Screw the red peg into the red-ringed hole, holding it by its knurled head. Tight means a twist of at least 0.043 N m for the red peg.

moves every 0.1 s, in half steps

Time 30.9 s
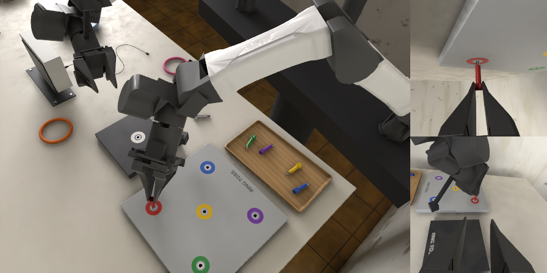C554 R458610354541536416416480450036 L481639307475559423596504471010

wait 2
L482496502499542496500
L449482506494584500500
L442476514490612502500
L441474521487622504500
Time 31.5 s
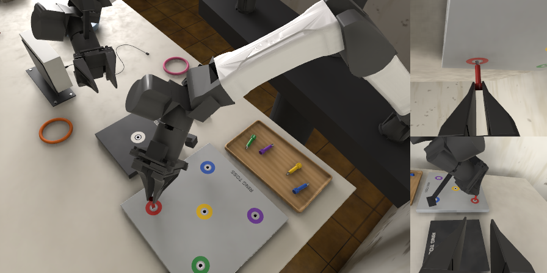C554 R458610354541537416416480450036 L480639306461559429588502453010

L442472528485624510500
L445472531486622514500
L455476538489620514500
L465482544492620514500
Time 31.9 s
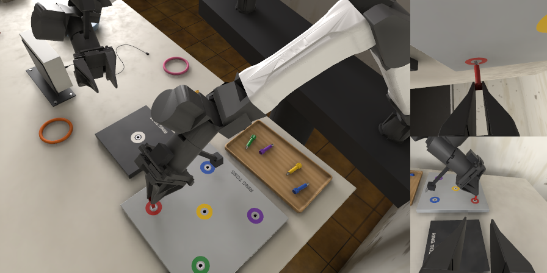C554 R458610354541537416416480450036 L479639308434559454556499417010

L478488548495620511500
L490496554497624509500
L509510559504638504500
L531522563513652498500
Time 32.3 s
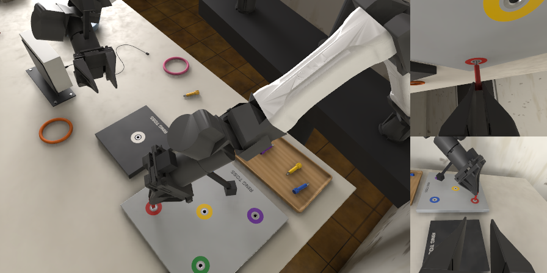C554 R458610354541536416416480450036 L479639308419558488514498401010

L541522562515652496500
L543518553517640494500
L530510535513602496500
R503502503 L510502513506558497526
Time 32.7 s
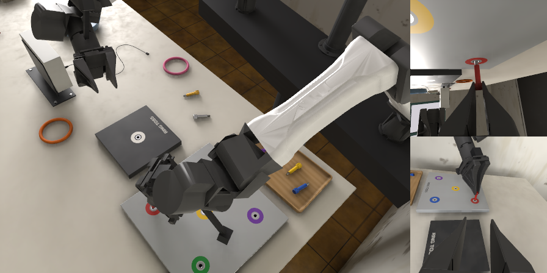C554 R458610354541536416416480450036 L480639309427558537454499411010

L487492487501492501500
L470480465500434506500
R504502501 L470476454502400510500
L465462444499384516500
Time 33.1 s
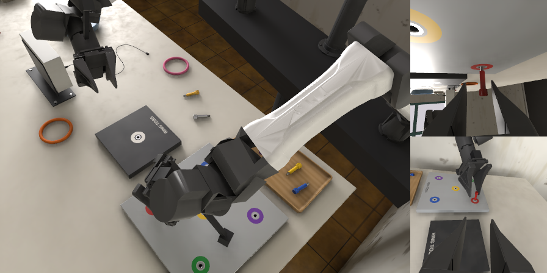C554 R458610354541537416416480450036 L481641310427560533461503408036

L468456438499382521500
L476458441500384523500
L491468449502386518500
L505480455502388513500
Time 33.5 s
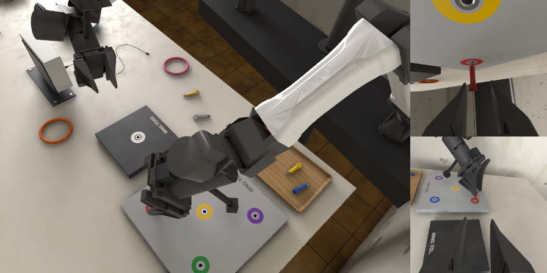C554 R458610354541537416416480450036 L479639306418557494509502400036

L521490461500388508500
L533500466500386503500
L552512472499372496500
L566522481496360487500
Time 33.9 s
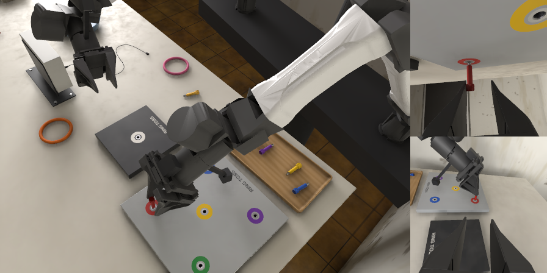C554 R458610354541537416416480450036 L481639304429557458553503415036

L571522488494358483500
L571524493493368482500
L558518500494396483500
L541514504497426486464
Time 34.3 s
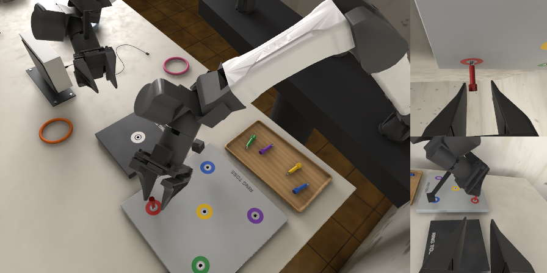C554 R458610354541537416416480450036 L482639305464558427590502457036

L526512505500458489500
L509510506501482493500
L520512500498494487500
hold
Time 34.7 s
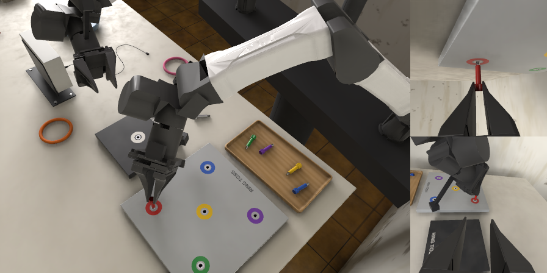C554 R458610354541537416416480450036 L481639306474559423596504471011

hold
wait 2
L482496502497542494500
L452480506494584500500
L445474514490612502500
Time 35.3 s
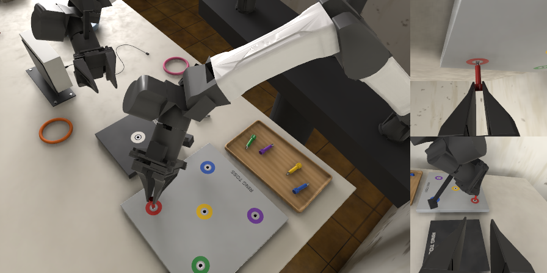C554 R458610354541537416416480450036 L480639306465559427591503459011

L444472521487622504500
L445472528483622509500
L450472532485620513500
L458476537487618513500
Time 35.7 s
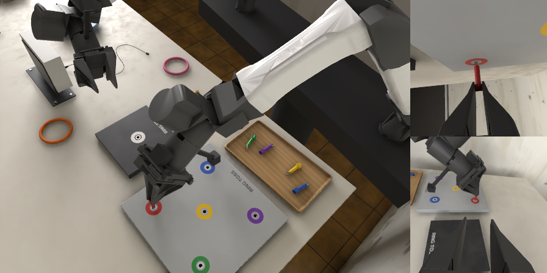C554 R458610354541537416416480450036 L479639307436559450561499420011

L470482540492618511500
L481490546493618510500
L494498552496622507500
L514510558504636501500
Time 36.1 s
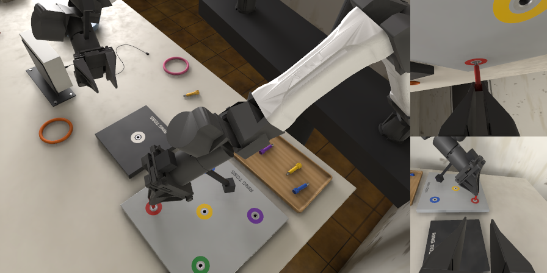C554 R458610354541537416416480450036 L479639308420557483519498402011

L535522562513650496500
L543522559517650494500
L548518552518638493500
L532510533513602493500
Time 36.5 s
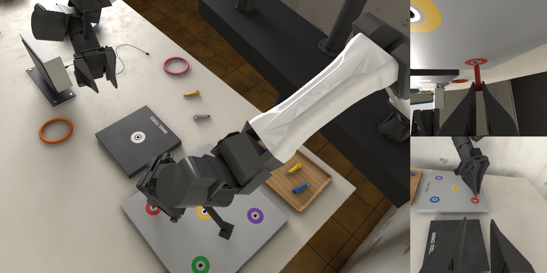C554 R458610354541537416416480450036 L479639309423558527466499406011

L513502513506556494525
L491490486500490500500
L475478465500432506500
L472472454500400508500
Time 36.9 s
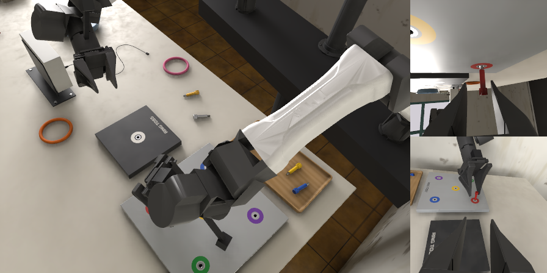C554 R458610354541537416416480450036 L481641310429560537456503410036

L462460444499384516500
L465456438499384521500
L478462442500384523500
L494472449500388517500
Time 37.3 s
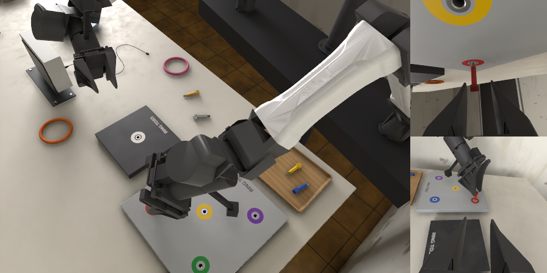C554 R458610354541537416416480450036 L480639306419558499503502400036

L506480456500388514500
L518486462500388508500
L531496466500386506500
L548508474499372496500
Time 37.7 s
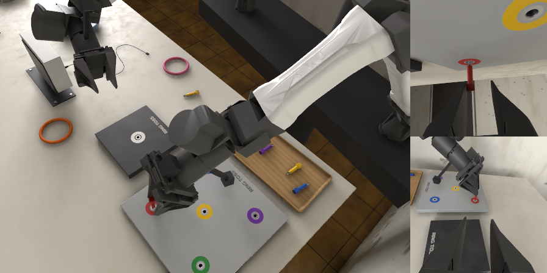C554 R458610354541537416416480450036 L481639305427557463547503412036

L563520483494360489500
L568522490493358485500
L569524495493368482500
L559520499495396482500
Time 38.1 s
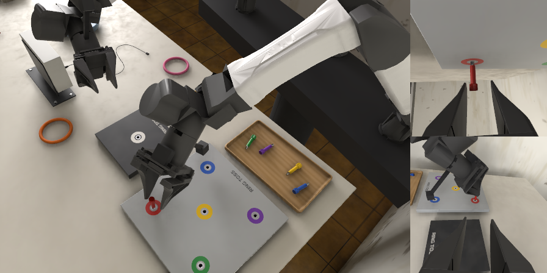C554 R458610354541537416416480450036 L482639306459558429587503452036

L544514501498426484464
L528514502500458489500
L513512504501482493500
L521514498
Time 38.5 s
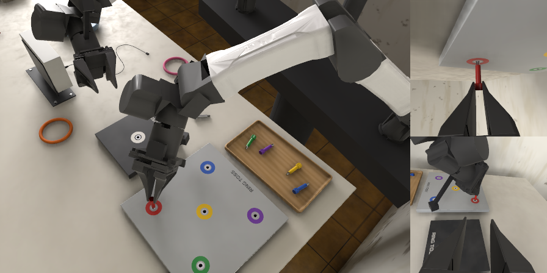C554 R458610354541537416416480450036 L481639307474559423596505471011

L521512498498498487500
L521512498
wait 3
L483498500497542494500
L453482505493582499500
